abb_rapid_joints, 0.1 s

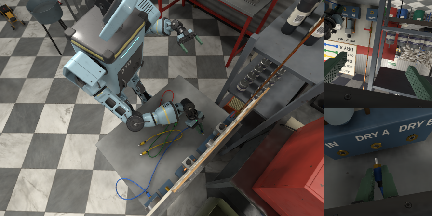R joints 63 10 -62 72 8 -78 70, 632 -101 62, 64 -20 -75, -29 -96 1, 15. L joints -21 26 37 136 -88 45 -49, 350 353 234, 86 -48 -15, 50 87 8, 110. Torso joints 498. Base. Camera 607 -501 1096, -23 37 -90, 87 48 -3
T_ROB_R: MoveAbsJ [62.8,10.0,-61.9,71.7,8.1,-77.9,70.3], vmax, fine, tool0;
T_ROB_R: g_MoveTo 14.6;
T_ROB_L: MoveAbsJ [-21.0,25.9,37.3,136.2,-87.8,45.2,-49.3], vmax, fine, tool0;
T_ROB_L: g_MoveTo 110.0;
Set_torso [498.2];
Set_base [0.0,0.0,0.0];

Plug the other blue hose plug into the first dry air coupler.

T_ROB_R: MoveAbsJ [63.4,10.2,-61.3,70.4,8.7,-76.9,69.4], vmax, fine, tool0;
T_ROB_R: g_MoveTo 0.0;
Set_base [-0.1,0.1,0.0];
